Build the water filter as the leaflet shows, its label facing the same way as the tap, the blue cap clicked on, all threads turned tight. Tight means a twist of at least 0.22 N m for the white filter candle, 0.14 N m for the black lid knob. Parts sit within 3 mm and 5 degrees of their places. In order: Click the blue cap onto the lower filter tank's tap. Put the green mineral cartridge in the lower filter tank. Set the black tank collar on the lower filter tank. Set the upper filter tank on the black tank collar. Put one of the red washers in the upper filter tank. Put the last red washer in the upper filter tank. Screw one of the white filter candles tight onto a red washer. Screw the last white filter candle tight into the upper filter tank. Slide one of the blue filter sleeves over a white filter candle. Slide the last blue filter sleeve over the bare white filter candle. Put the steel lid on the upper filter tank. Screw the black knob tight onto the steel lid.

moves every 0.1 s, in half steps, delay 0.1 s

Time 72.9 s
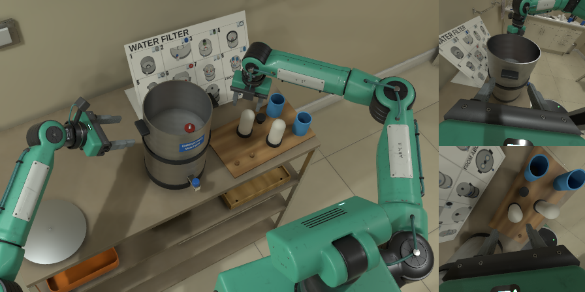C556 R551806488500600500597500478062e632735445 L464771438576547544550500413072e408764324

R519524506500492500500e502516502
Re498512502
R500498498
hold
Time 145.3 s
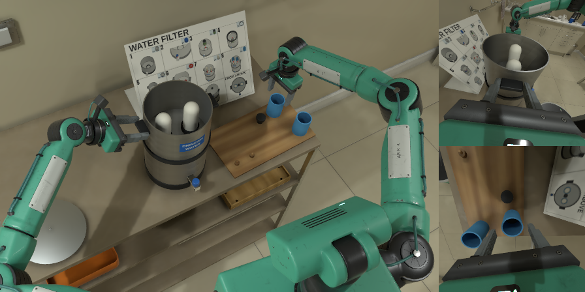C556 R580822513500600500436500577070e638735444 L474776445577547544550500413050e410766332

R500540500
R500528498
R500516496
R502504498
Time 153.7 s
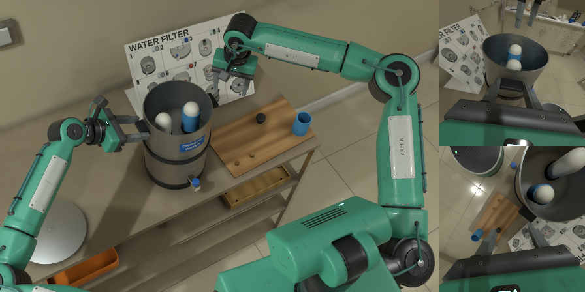C556 R535767473500600500401500517070e619705436 L474776445577547544550500413050e410766332

R594560528500462500500e573542514
R592564526500462500500e569542509
R592570526500460498500
R588570525500460498500
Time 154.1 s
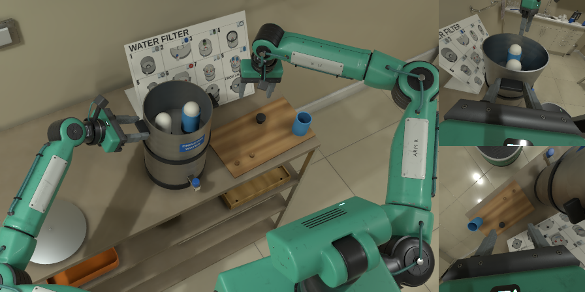C556 R552779478499600500400499491070e637712438 L474776445577547544550500413050e410766332

R588572525500462500500
R588570525500462500500
R588570525500462500500
R588572525500462500500
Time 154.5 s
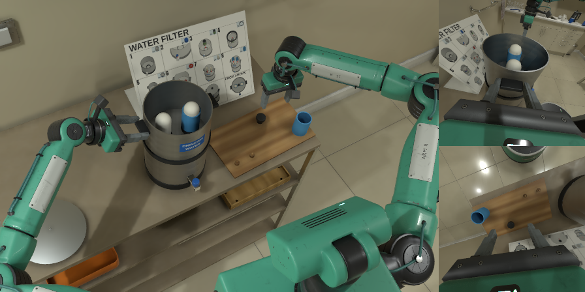C556 R570794484500600500407499463070e651722438 L474776445577547544550500413050e410766332

R588570525500462500500e545538493
R588570525502460500500
R586570525502460500500
R578562522500466500500
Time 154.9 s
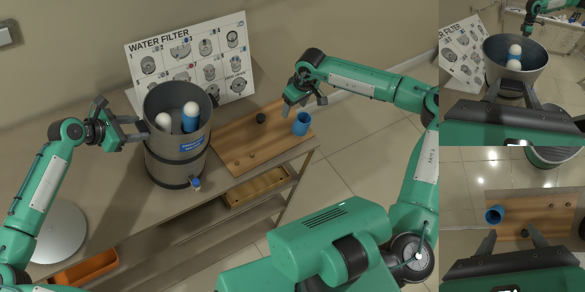C556 R588809490499600499421499438070e662730436 L474776445577547544550500413050e410766332

R560546518500474498500
R537528510500484498500
R516512504
hold
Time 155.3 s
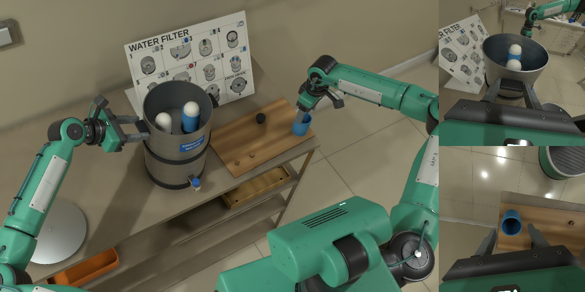C556 R601821495500600499436499424070e668736435 L474776445577547544550500413050e410766332

R500498498502500500500
hold
hold
R500522498
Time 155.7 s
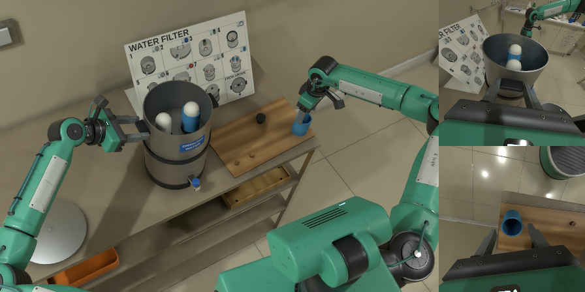C556 R602821495500600500436500423070e668737434 L474776445576547544550500413050e410766332

R498544498
R500546496
R500532496
R500514498
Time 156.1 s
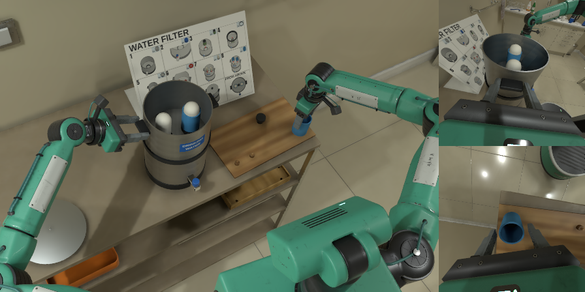C556 R601829495500600500436500424070e667740436 L474776445577547544550500413050e410766332

hold
R502498498
R502498498500500500460
R502498498500500500460
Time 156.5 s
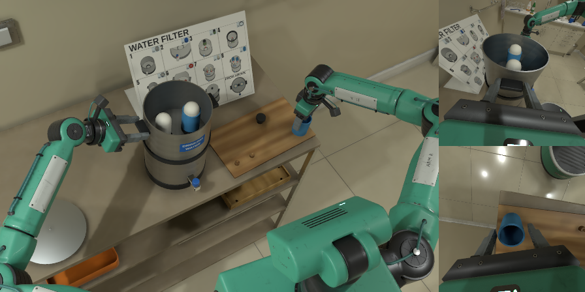C556 R601830495500600500436500424070e667741436 L474776445577547544550500413050e410766332

R500498498500500500460
R500498498500500500490
R500498498500500500490
R502498498500500500490
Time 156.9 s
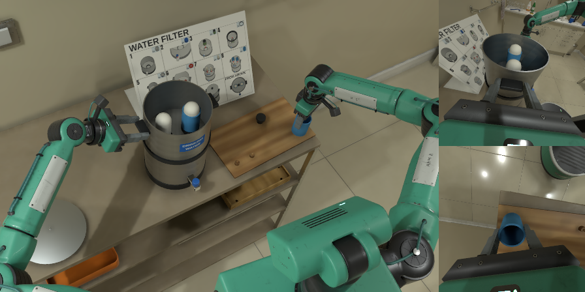C556 R601830495500600500436500424052e667741436 L474776445577547544550500413050e410766332

hold
hold
hold
hold
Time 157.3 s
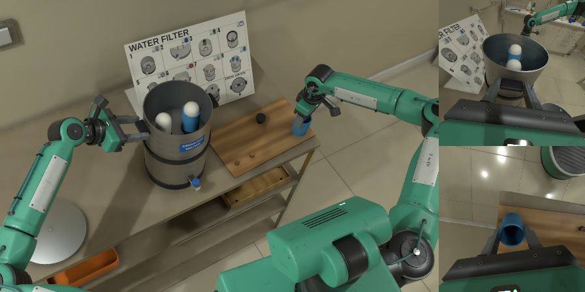C556 R601830495500600500436500424052e667741436 L474776445577547544550500413050e410766332

hold
R500498498
R498498498
hold
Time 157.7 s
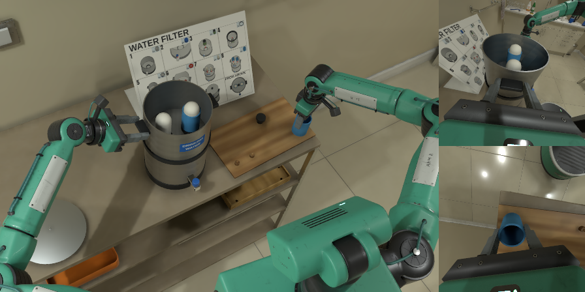C556 R601830495500600500436500424052e667741436 L474776445577547544550500413050e410766332

hold
hold
R496476496500496500500e494486501
R489450493500494500500e494472499
